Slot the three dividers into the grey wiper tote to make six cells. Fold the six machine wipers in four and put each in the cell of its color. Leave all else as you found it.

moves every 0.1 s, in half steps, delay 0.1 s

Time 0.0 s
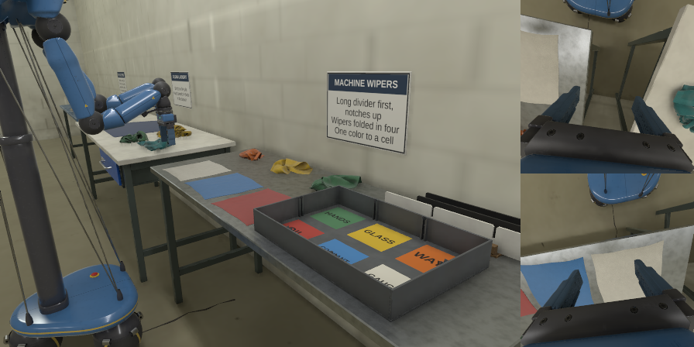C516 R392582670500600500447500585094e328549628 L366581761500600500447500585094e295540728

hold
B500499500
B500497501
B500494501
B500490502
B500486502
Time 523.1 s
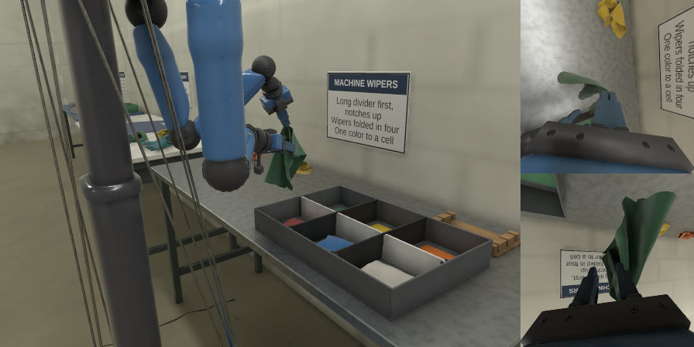C516 R520571564559536572420520556034e478551442 L520551580530583546589458518002e439549538

R517508517500500497500
R519510520
R519510523
R518510522
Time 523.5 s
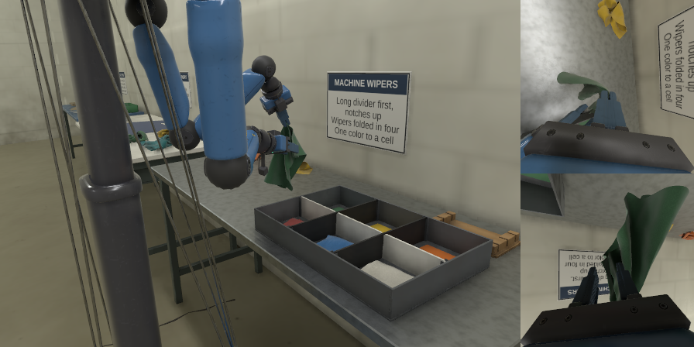C516 R524573568560535572420521556034e479551446 L520551580530583546589458518002e439549538

R515508516
R510506512
R505502506
R501500502
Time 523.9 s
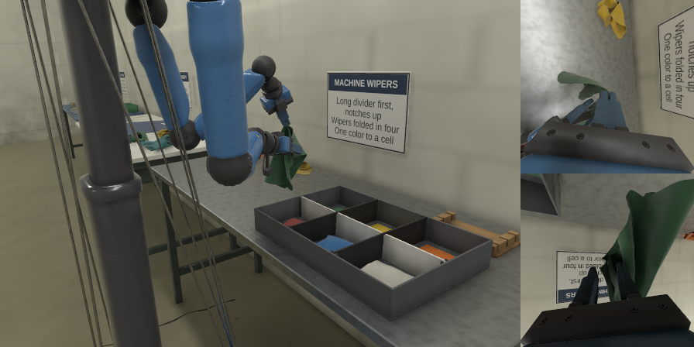C516 R527574572560535572420521556034e480550450 L520551580530583546589458518002e439549538

hold
hold
R500500500500500500466
hold
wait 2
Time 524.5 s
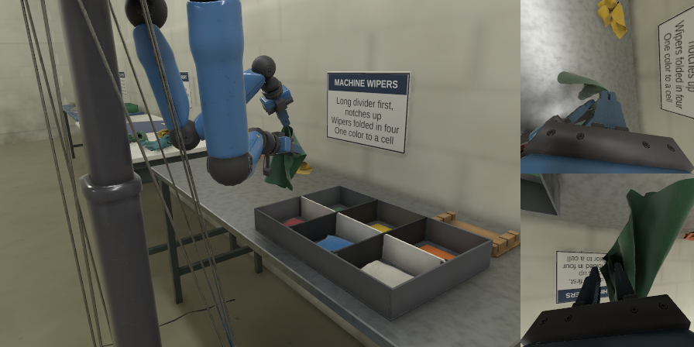C516 R527574572560535572420521556013e480550450 L520551580530583546589458518002e439549538

hold
hold
hold
hold
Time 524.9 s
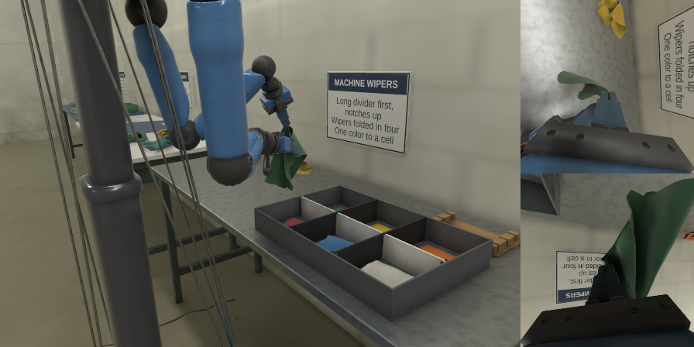C516 R527574572560535572420521556003e480550450 L520551580530583546589458518002e439549538

hold
hold
hold
R500496497496498498500 L499496498499502498500
R501490494492496496500 L499494498496502495500
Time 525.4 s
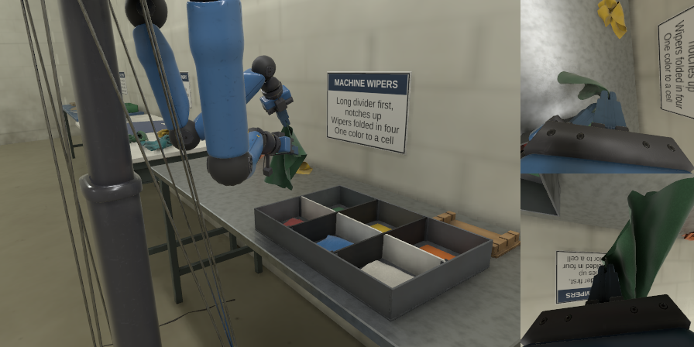C516 R527574572560535572420522556003e480550450 L520551580531583546589457518002e439549538

R500486490489494496500 L499492498494502492500
R501482489485492494500 L496490498491502492500
R503478485480490491500 L495488497488504489500
R502474483476488489500 L495488497486504489500
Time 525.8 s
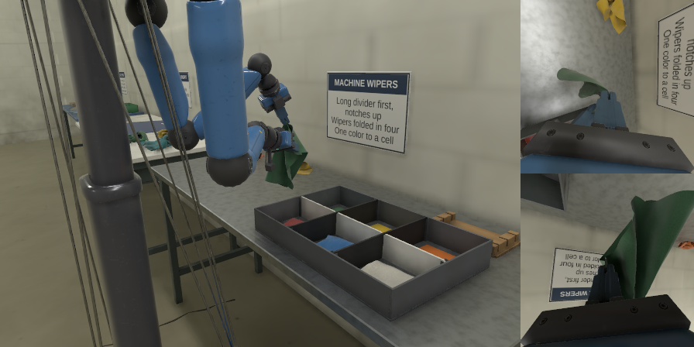C516 R527570569557541571418532548003e480550449 L519549580537584539586453519002e437549538

R502472483476488489500 L495488497484504487500
R502472483476488489500 L495488497486504486500
R502472483476486489500 L495490497486506486500
R502470483476486489500 L495488497484506487500
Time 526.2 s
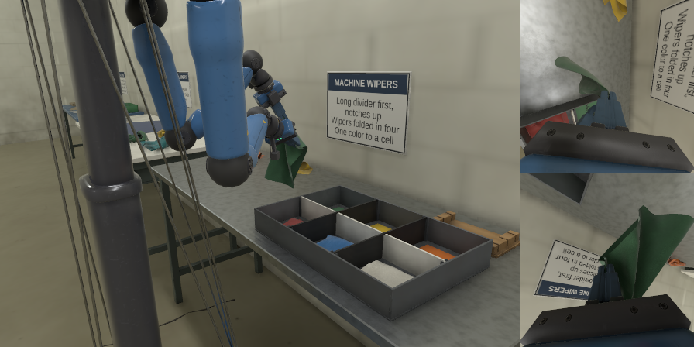C516 R528564565554550568417546532003e480551448 L518547579547584528582447522002e434550539

R500470482476488489500 L495488497484504487500
R502470483476488489500 L495490497486504489500
R503468485474488490500 L495492497486504489500
R502468483474488490500 L496492495486504486500
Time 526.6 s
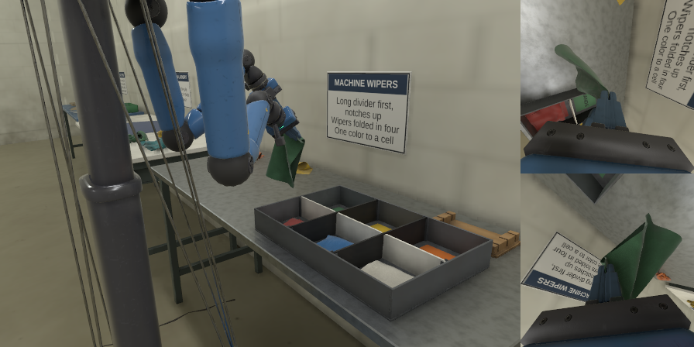C516 R528558561552558563419557514003e481550451 L517545578555582516577442526002e432550539

R502470483476488489500 L496490495486504486500
R502468483476488489500 L495490494484504487500
R500468484476488489500 L497490493484506487500
R500470487476488489500 L498492494486506486500
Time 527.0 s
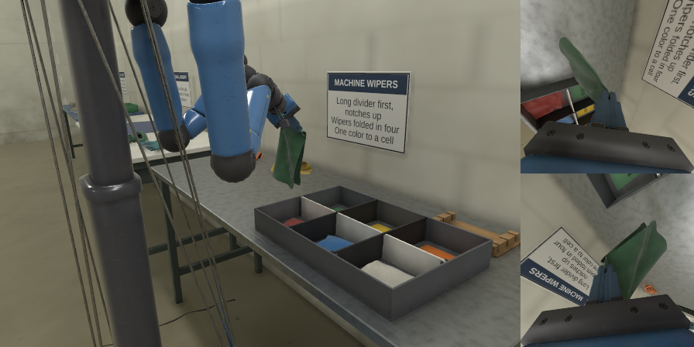C516 R528551557551565556424564495003e482550456 L516543577564577505572438530002e429550539

R500468487476486489500 L498492494486504486500
R499468486474486490500 L497492493486504489500
R500470484474488490500 L498490491486504489500
R500472484476488489500 L500492490484504487500
